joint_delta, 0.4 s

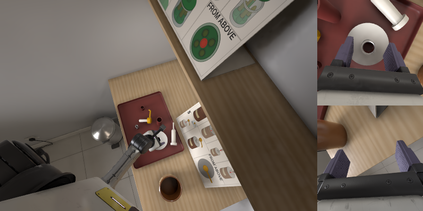R joints -41 2 32 115 65 -79 128, 151 -326 114, 37 56 -74, 37 -82 -44, 94. L joints -26 -9 -9 110 2 -57 153, 304 96 75, 45 -24 -86, -47 -88 0, 62. Torso joints 730. Base. Head 33 69. Camera 207 30 893, 31 20 -93, 54 -84 0

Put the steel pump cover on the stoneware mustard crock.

L507499503478503517497500 B500500500
